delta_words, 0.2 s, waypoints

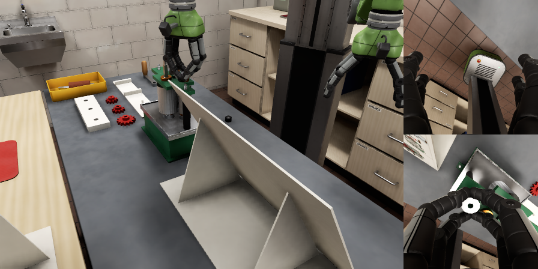R -43 261 722, 0 100 1, -91 0 40, 0, tips 19 -7 146, 18 5 146, -18 6 145, -18 -5 146. L 367 286 641, 0 100 0, -93 0 37, 126, tips 18 74 147, 18 -74 147, -18 -74 147, -18 74 147. Base. Camera 1345, 0 52 85, 100 1 0

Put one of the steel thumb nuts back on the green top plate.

R right 1 down 6 near 10 tipnear 1 ccw 5t500509496i500486493m500489495r500513494 L away 1 cw 1 B501500500
